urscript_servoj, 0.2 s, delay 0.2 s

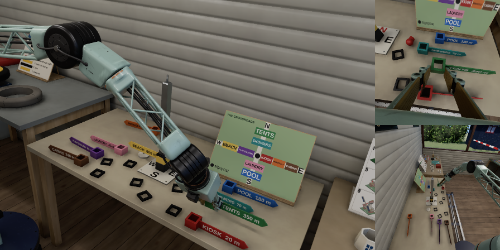R joints 81 78 53 46 53 68, 390 -1014 82, 57 1 -82, 2 -100 1, 47. Torso joints 239. Camera -446 -1372 839, 78 45 -44, 53 -84 8
servoj([1.4091, 1.3656, 0.9253, 0.7948, 0.9203, 1.1868])
rq_move(187)
set_torso([0.239])

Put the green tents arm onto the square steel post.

servoj([1.3847, 1.2809, 0.9111, 0.6843, 1.1245, 1.0962])
rq_move(206)
